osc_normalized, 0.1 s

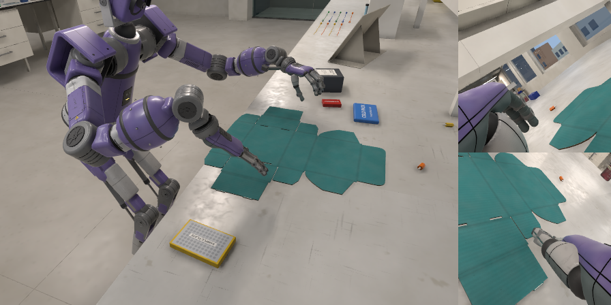R 571 -302 975, -12 -6 -99, 89 43 -14, 28, tips 55 104 75, 26 140 101, 5 153 102, -18 145 97. L 704 219 1000, 49 -28 -83, -72 41 -56, 62, tips 15 -8 124, 21 -85 125, 4 -86 125, -12 -86 122. Base. Camera 836 -922 1479, -31 77 -55, 93 36 -2

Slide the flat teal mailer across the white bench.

[0.023, 0.002, -0.041, 0.000, 0.000, 0.000, 0.41, 0.000, 0.000, 0.000, 0.000, 0.000, 0.000, 0.000, 0.000, 0.000, 0.000, 0.000, 0.000, 0.022, -0.001, -0.040, 0.000, 0.000, 0.000, 0.09, 0.000, 0.006, 0.000, 0.000, -0.008, 0.000, 0.000, -0.010, 0.000, 0.000, 0.000, 0.000, 0.000, 0.000, 0.000]
